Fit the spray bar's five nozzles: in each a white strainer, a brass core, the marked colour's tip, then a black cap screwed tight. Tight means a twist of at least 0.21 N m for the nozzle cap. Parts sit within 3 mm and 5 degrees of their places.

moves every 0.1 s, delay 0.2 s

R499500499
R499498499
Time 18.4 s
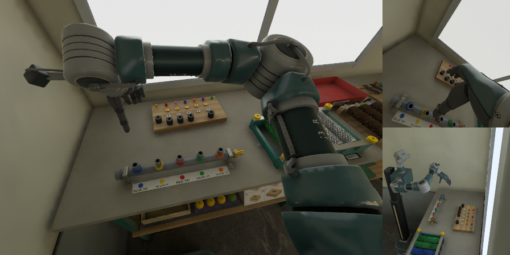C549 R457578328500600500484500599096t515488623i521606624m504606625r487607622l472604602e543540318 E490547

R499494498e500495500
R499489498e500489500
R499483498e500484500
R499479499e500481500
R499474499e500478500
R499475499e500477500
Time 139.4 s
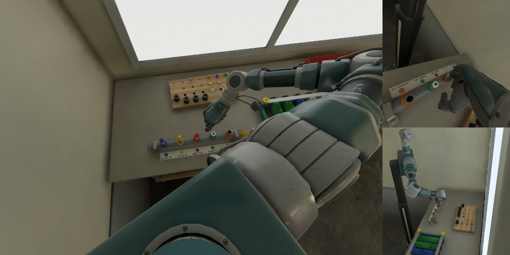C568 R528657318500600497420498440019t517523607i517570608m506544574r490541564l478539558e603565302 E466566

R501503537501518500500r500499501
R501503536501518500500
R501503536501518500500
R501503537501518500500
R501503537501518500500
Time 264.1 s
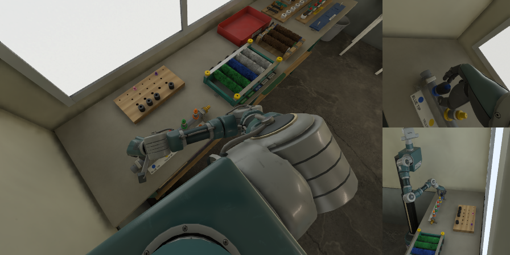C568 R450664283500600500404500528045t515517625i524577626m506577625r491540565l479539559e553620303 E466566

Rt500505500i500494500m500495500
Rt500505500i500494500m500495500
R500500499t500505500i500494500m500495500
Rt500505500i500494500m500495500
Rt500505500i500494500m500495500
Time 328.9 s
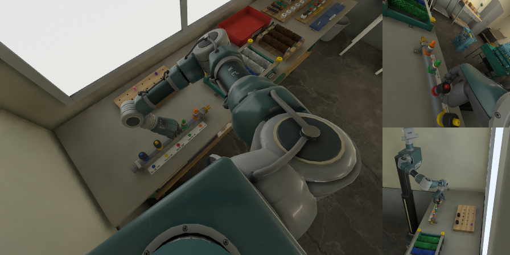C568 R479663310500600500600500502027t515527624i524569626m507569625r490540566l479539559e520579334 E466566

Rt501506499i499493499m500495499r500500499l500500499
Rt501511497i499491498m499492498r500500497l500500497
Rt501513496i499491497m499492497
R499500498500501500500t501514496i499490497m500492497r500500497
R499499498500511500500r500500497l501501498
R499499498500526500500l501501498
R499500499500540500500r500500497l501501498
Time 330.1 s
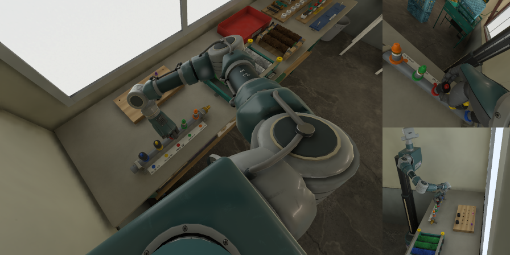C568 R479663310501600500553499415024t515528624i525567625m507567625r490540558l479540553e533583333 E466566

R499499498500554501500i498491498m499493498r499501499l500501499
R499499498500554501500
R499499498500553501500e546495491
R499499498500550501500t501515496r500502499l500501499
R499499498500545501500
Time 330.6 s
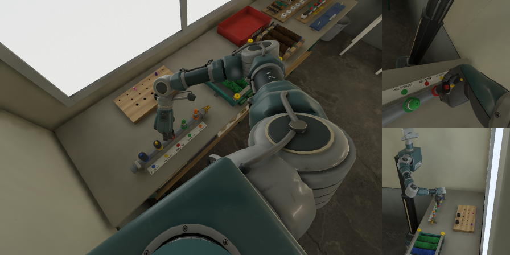C568 R478664310500600500459500409024t515527624i524566625m506566625r490542556l478541552e557583330 E466566

R499499498500539501500
R498499498500534500500
R498499499500531500500
R499499498500528501500e515494495
R499499498500526501500
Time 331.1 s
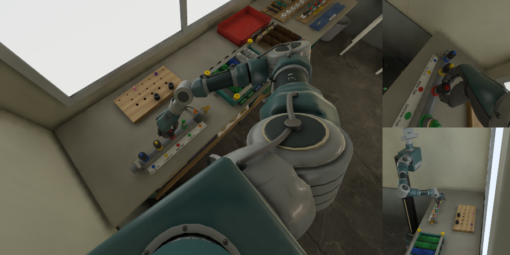C568 R478664310501600500414500449024t515526624i524565625m506565625r490543556l478542551e571580325 E466566

R499499498500526500500
R499499498500526500500
R499499498501526500500
R499499498501526500500
R499499498501528500500t504516496i498493498m500495498
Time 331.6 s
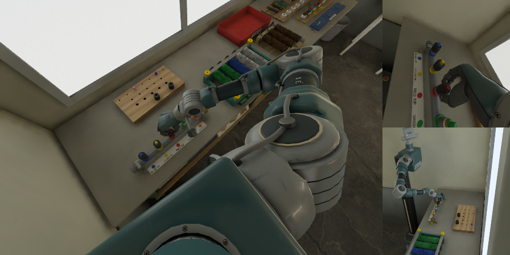C568 R478664309500600500400500500024t513526624i524565625m506566625r490543556l478542551e578583320 E466566

R499499498501530500500
R499499498501534500500
R499499498501538500500
R499500498501542500500
R499500498501545500500
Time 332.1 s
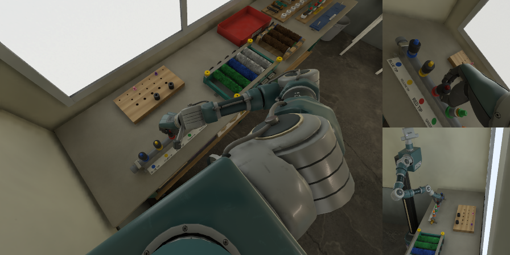C568 R478664309500600500414500551024t513527624i523566625m506566625r490543556l478542551e580596312 E466566

R499499498500548500500e474541478
R499500498500549500500
R499500498501545499500
R500500497501538499500
R500500497500524499500t505515496m500493497e478518488
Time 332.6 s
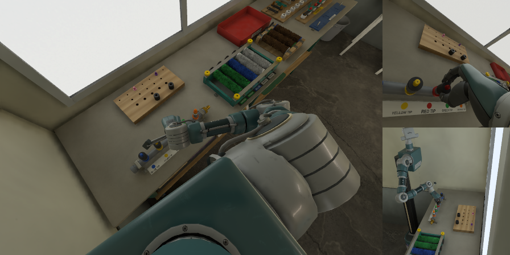C568 R478664310499600500480500598024t513527624i524566626m506567625r490543556l478542551e566617300 E466566

R500500498500511499500
hold
hold
R499500498500499499500t503510498i499494499m500495499
R499499498500498499500t500502500i500499500m500499500
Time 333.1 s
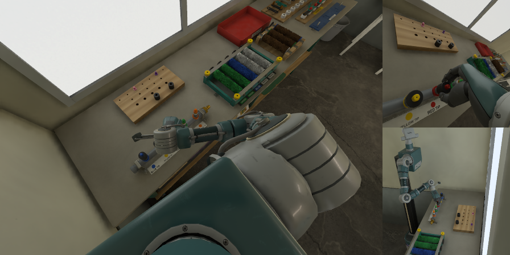C568 R478664310499600500502500600024t515528624i524567626m506567625r490543556l478542551e561622297 E466566

Rt500499500i500501500m500501500
Rt500499500i500501500m500501500
Rt500498500i500502500m500502500
R500500498500497499500t500498500i500502500m500502500
R500500498500484499500t500493500i500506500m500507500r500499502l500499501
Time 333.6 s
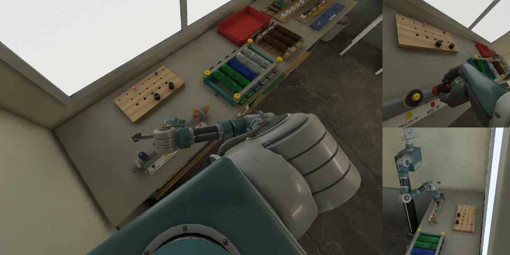C568 R478663310500600500500500600029t515526624i524569626m506570626r490543556l478542551e561621297 E466566

R500500499500469500500t500492500i500507499m500510499r500497504l501497503
R501500500500457500500r500499505l501498506e536461525
R500499500500450500500m500502500r500499503l501498505
R500499499500446500500i500501500r500501504l500500502
R500499498500446500500l500500502
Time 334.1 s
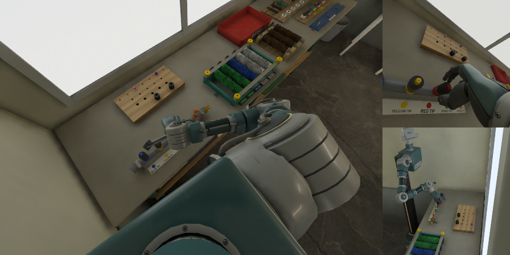C568 R478664310500600500445500583045t514518624i524576625m506579625r490541561l479540556e574608306 E466566

R500499499500449500500m500499500r500501503l500500502e515453525
R499499500499453500500r500500502
R499499500499458501500l500500502
R500499500499462501500r500499501
R500499499500465501500r500499501l501500501
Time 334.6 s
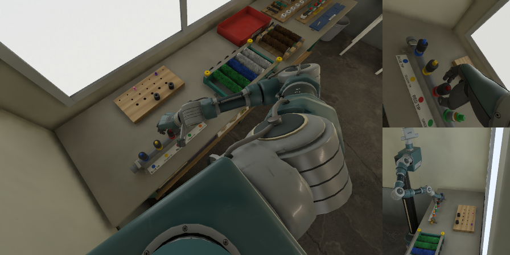C568 R478664309500600500400500509045t514517624i524577625m506577625r490542564l478539558e579587318 E466566

R499499500500467500500e481476521
R499500500500467500500r500499501
R499499500500467500500
R499499498500464500500
R499499498500458500500
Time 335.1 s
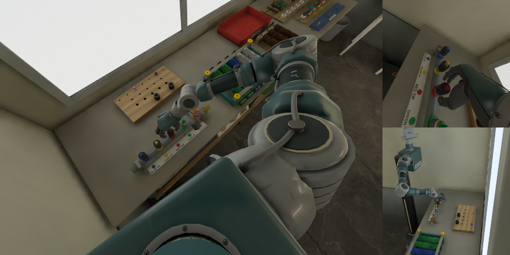C568 R479664310500600500417500444045t514517624i524577625m506577625r490540566l479539559e570577327 E466566

R499500498500452500500
R499500498500448499500e458507511
R499500498500446499500
R499499498500445500500
R500500498500445500500e453501506
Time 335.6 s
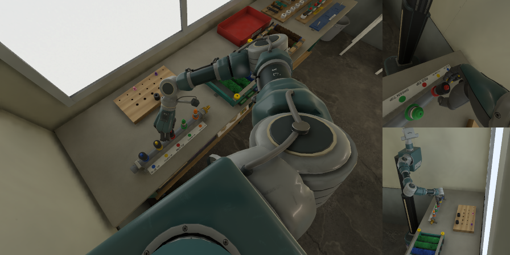C568 R478664310500600499494499400045t514517624i524577625m506577625r490540566l479539559e552580332 E466566

R500500499501445499500
R500500499502445499500e455496502
R500500498501445499500
R500500499501446500500e461489500
R500500499501446500500
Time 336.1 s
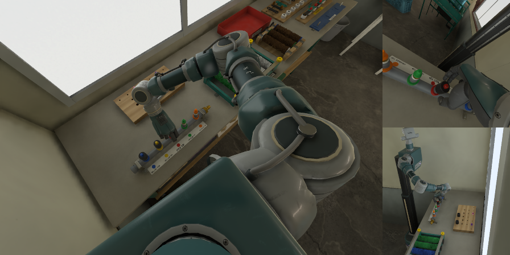C568 R479664310500600499575499434045t514517624i524577625m506577625r490540566l479539559e529580334 E466566

R501500499501450500500e472487499
R500500498501459500500
R500500499501472500500
R500500499501486499500
R500500498
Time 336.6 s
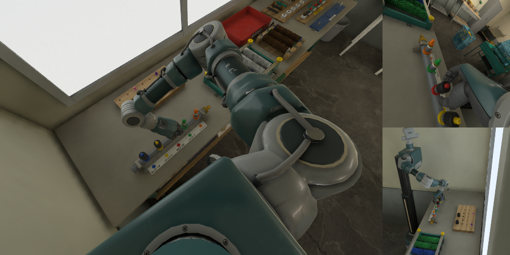C568 R479664311500600500600500508045t514517624i524577625m506577625r490540566l479539559e516574334 E466566

R499500498500500500500
hold
Rt501505500i500495500m500495500
hold
R501499499t500505500i500495500m500495500
Rt500504500i500495500m500495500
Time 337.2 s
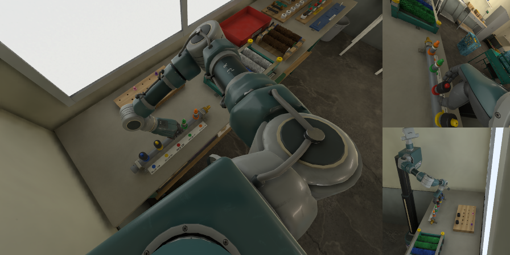C568 R479664310501600500599499511038t515520624i524573625m506574625r490540566l479539559e515574334 E466566

R500500499t500504500i500495500m500495500
Rt500504500i500495500m500495500
Rt500504500i499500500m500495500
Rt500505500i500501500m501500500
Rt500501500i500499500m500499500
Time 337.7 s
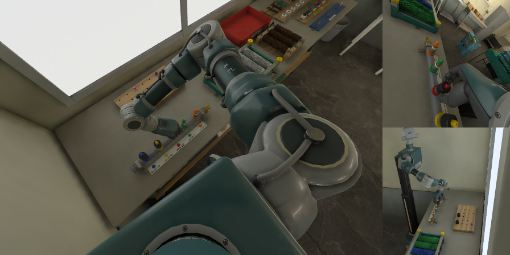C568 R479664310501600500599499511028t515525625i524568626m506568626r490540566l479539559e515574334 E466566

Rt500505498i500495499m500496498r500500499l500500499
Rt500510497i499492498m500492497r500500497l500500497
Rt501513496i499491498m500491497
R499499499500507500500t501511498i499493499m500493498r500500497
R499499498500520500500t501508498i499495499m500495498r500500497l501501498
R499500498500534500500t501509498i499494499m500494498l501501498
R499500499500544500500t501508498r500500497l501501498
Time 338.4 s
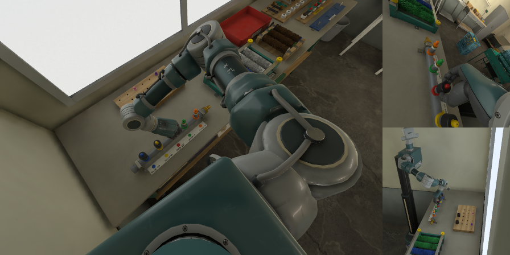C568 R479664310501600500600499498025t515528624i524568626m506567625r490540562l479540556e517575334 E466566

R500499499500550500500t501509498r500500497l500500498e527505503
R500499498500552501500t501508498l500500498
R499500498500552501500r500501497l500500498
R499500498500552500500l500501498e540504500
R500500498500552500500t500509498
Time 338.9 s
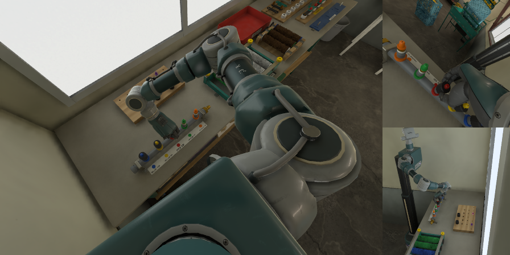C568 R479664310500600500561500421025t516527624i524568626m507567625r491540558l479540553e532579335 E466566

R499499498500552501500
R500499498500552501500i499496499m499496499r499501499l500501499e547499494
R500500498500552501500
R499499498500549501500t501511498i499496499r499502499e541495491
R499499498499543501500
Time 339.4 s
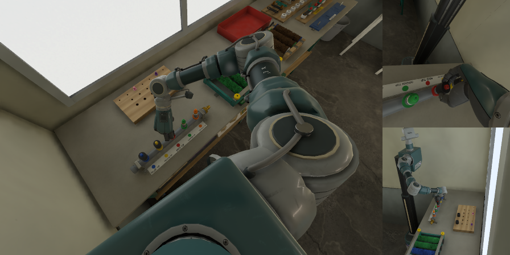C568 R479664310500600500470500405025t515526624i524567625m506566625r490542556l478542551e555579332 E466566

R499499498499537501500t502513497i499495499
R499499498500532500500t502515496m500495498
R498500498501528500500i499494498e515493496
R498500498501525500500
R498499497500524501500
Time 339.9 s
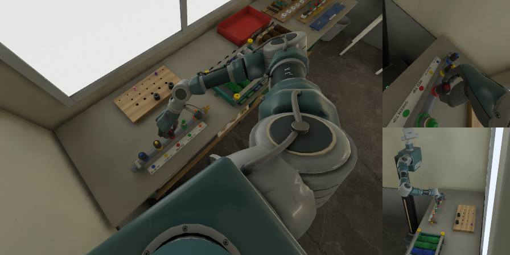C568 R479664310500600499420500440025t515526624i524566625m506566625r490543556l478542551e568576328 E466566

R499499497500523501500i499495499
R499499497500522500500
R499499497500522500500
R499499497501523500500
R499499497501524500500
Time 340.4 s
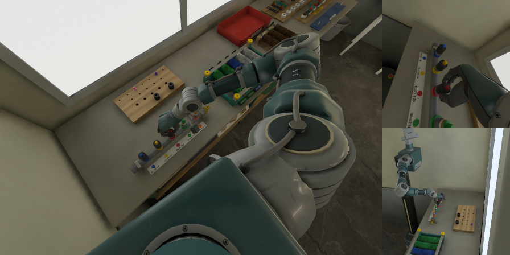C568 R479664309500600499401500483024t514526624i524566625m506565625r490543556l478542551e575578324 E466566

R499499498501525500500
R498499498501527500500t505515496
R498500498501530500500
R499500498501534500500
R499499498501538500500e494528486
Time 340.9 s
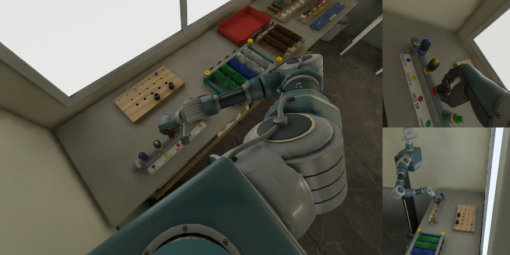C568 R478664309500600499403500526024t513527624i524566625m506566625r490543556l478542551e579589316 E466566

R498500498501542500500
R498500498501544500500
R499499498501546500500e473540482
R499500498500544499500
R499500498500538499500
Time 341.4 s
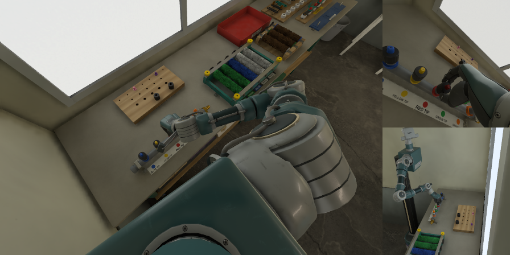C568 R478664310499600500453500588024t514528624i524567626m506567625r490543556l478542551e571607308 E466566

R499500497501527499500
R499500497501514499500
Rt505513497i499492498m500493498
hold
hold
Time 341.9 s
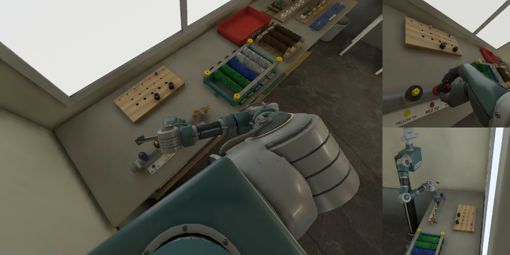C568 R478664310499600500492500600024t514528624i524567626m505567625r490543556l478542551e563617302 E466566

R499499498500499499500t502507499i499496499m500496499
R499500498500498499500t499501500i500499500m500500499
Rt499499500i500501500m500501500
R499500498t500499500i500502500m500502500
Rt500498500i500502500m500502500
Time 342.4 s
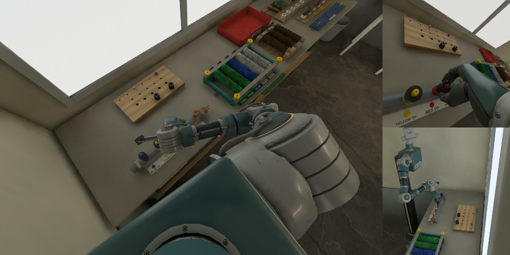C568 R478664310500600500490500600027t515527625i524568626m505568625r490543556l478542551e563617303 E466566

R499500498500497500500t500497500i500503500m500503500
R499499499500484500500t500492500i500507500m500508500r500499502l500499501e513484511
R500499499500469499500t500492500m501509500r500498506l501498505
R501499500501457499500r500499505l500498504
R501500499500449500500m501502500r500499503l501498504
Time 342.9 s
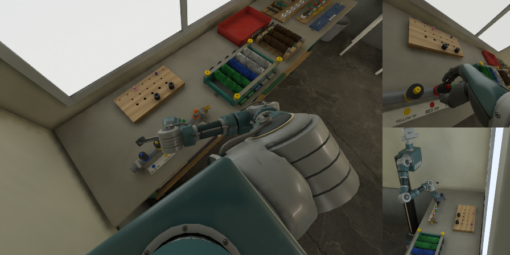C568 R478664310500600500474500597038t515521624i524574626m505574626r490542557l478542551e568611307 E466566

R500500499500446500500m500499500r500500502l500499504e529450523
R500499499500447500500r500500502l501499504
R500499500500451500500r500500502l500500503
R499499499499456500500r500500502
R499499500499461501500r500500502
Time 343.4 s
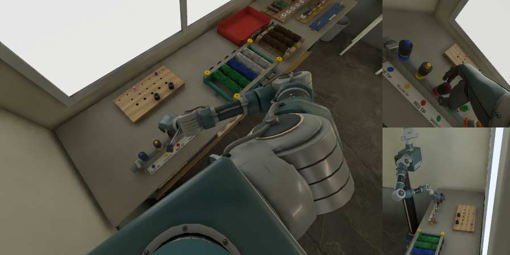C568 R478664309501600501408500538045t515517624i524577626m506577625r490541563l479539558e579589317 E466566

R499499500500464501500r500500502
R500499500500468500500e481471522
R499499499500470500500l501500500
R499499500500471500500r500499501
R499500499500471500500
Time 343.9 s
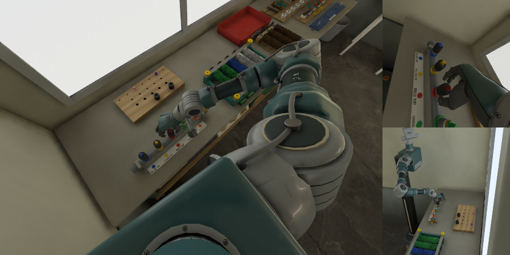C568 R478664310500600500404500472045t515517624i524577626m506577625r490541565l478539559e571575328 E466566

R500500498500467500500
R500499498500460500500e476506507
R499499498500454500500
R498499498500449500500
R499500497500446499500e454505509
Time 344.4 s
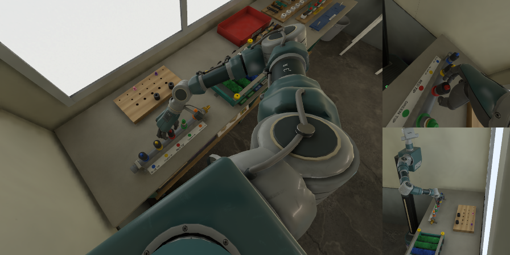C568 R479664310500600500439500421045t515517624i524577626m506577625r490540566l479539559e559575332 E466566

R499500498500445499500
R500500499501445499500e452501505
R500500498501445500500
R500500498501445500500e454495501
R500500499501445499500
